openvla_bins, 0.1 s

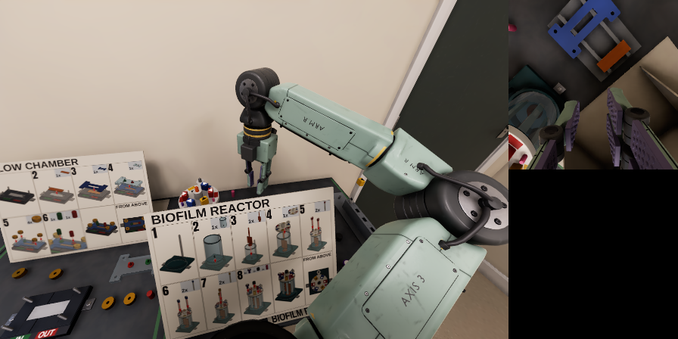R 6 37 487, -1 80 59, 85 32 -43, 26. Base. Camera 544, 0 -80 -60

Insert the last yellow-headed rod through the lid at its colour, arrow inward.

151 126 133 128 119 121 56 128 128 128
